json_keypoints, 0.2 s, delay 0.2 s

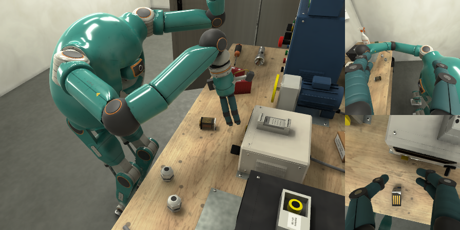R 584 -126 82, 28 8 -96, 29 -96 0, 59, tips 0 -39 146, 12 37 147, -12 37 147. L 306 70 413, -8 -95 -29, -99 9 -3, 126, tips 0 75 145, 12 -74 147, -12 -74 147. Camera 702 -757 569, -36 70 -61, 91 42 -6
{"right": {"points": [550.7, -135.9, 197.2, 572.9, -88.1, 82.3, 595.4, -164.0, 82.4], "thumb": [0.0, -38.8, 145.7], "index": [11.5, 37.4, 146.7], "middle": [-11.5, 37.4, 146.7]}, "left": {"points": [315.3, 183.9, 447.6, 233.1, 76.4, 410.2, 378.5, 62.7, 415.3], "thumb": [0.0, 75.2, 145.4], "index": [11.5, -74.1, 146.5], "middle": [-11.5, -74.1, 146.5]}}

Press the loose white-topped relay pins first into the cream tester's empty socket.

{"right": {"points": [547.8, -134.6, 198.8, 566.8, -87.5, 83.0, 589.2, -164.0, 83.0], "thumb": [0.0, -38.4, 145.9], "index": [11.5, 37.8, 146.7], "middle": [-11.5, 37.8, 146.7]}, "left": {"points": [315.2, 183.9, 447.6, 233.0, 76.4, 410.2, 378.3, 62.7, 415.3]}}
